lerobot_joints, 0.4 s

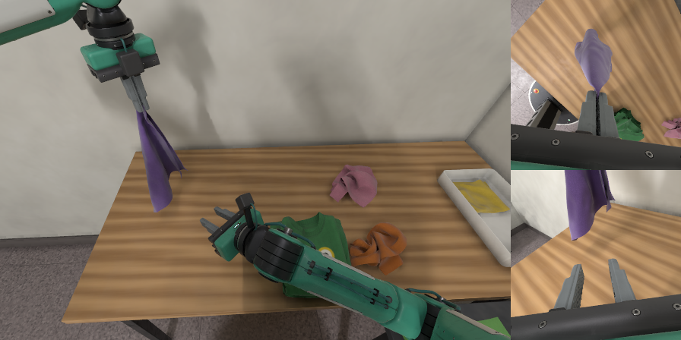R joints 23 20 -60 129 1 -59 32, 462 81 937, 66 65 -38, 70 -71 0, 32. L joints 111 41 -93 94 107 -99 95, 597 210 1163, -1 -1 -100, 65 -76 0, 2. Torso joints 639. Base. Head -3 46. Camera 136 -3 1432, 69 -4 -72, -5 -100 0
{"right_j1.pos": 23.4, "right_j2.pos": 20.4, "right_j3.pos": -60.0, "right_j4.pos": 129.3, "right_j5.pos": 1.2, "right_j6.pos": -59.5, "right_j7.pos": 31.8, "right_grip.pos": 29, "left_j1.pos": 110.7, "left_j2.pos": 40.8, "left_j3.pos": -93.3, "left_j4.pos": 94.3, "left_j5.pos": 107.0, "left_j6.pos": -98.6, "left_j7.pos": 94.7, "left_grip.pos": 2, "t1.pos": 639.4, "forward.pos": 0.0, "left.pos": 0.0, "turn_left.pos": 0.0, "pan.pos": -3.0, "tilt.pos": 45.7}

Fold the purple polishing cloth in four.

{"right_j1.pos": 23.4, "right_j2.pos": 20.4, "right_j3.pos": -60.0, "right_j4.pos": 129.3, "right_j5.pos": 1.2, "right_j6.pos": -59.5, "right_j7.pos": 31.8, "right_grip.pos": 30, "left_j1.pos": 110.7, "left_j2.pos": 40.8, "left_j3.pos": -93.3, "left_j4.pos": 94.3, "left_j5.pos": 107.0, "left_j6.pos": -98.6, "left_j7.pos": 94.8, "left_grip.pos": 0, "t1.pos": 639.4, "forward.pos": 0.0, "left.pos": 0.0, "turn_left.pos": 0.0, "pan.pos": -3.1, "tilt.pos": 45.7}
